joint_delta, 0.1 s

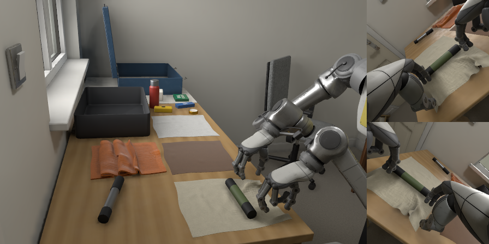R joints 34 30 -51 131 14 -104 66, 533 -92 39, 0 0 -100, 100 6 0, 46, tips 13 20 135, 26 82 136, 7 82 135, -11 44 71. L joints 28 20 -42 128 8 -105 49, 539 83 38, 0 0 -100, -99 12 0, 47, tips 13 -18 134, 26 -81 135, 7 -82 135, -11 -44 72. Torso joints 641. Base. Camera 990 695 551, -24 -90 -36, -97 24 5

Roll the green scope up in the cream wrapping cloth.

R493500493492490513500501t500500500i500500500m500500500r500500500 L491502495493492515500497t500498500i500502500m500500500r500500499 B500500500
